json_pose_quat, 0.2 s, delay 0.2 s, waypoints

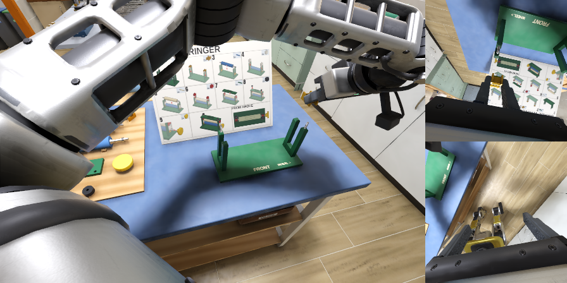R 297 -168 1195, 0 0 -100, 0 -100 0, 110. L 560 35 1091, 45 46 -77, -71 71 0, 23. Base. Head 32 47. Camera 107 42 1346, 58 36 -73, 53 -85 0
{"right": {"position": [0.297, -0.168, 1.195], "rotation": [0.000, -1.000, 0.000, 0.000], "gripper": 0.110}, "left": {"position": [0.560, 0.035, 1.091], "rotation": [0.316, -0.360, 0.868, 0.132], "gripper": 0.023}, "base": [0.000, 0.000, 0.000], "head": [0.559, 0.821]}

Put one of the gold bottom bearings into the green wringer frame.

{"left": {"position": [0.568, 0.029, 1.047], "rotation": [0.315, -0.356, 0.870, 0.132], "gripper": 0.009}}
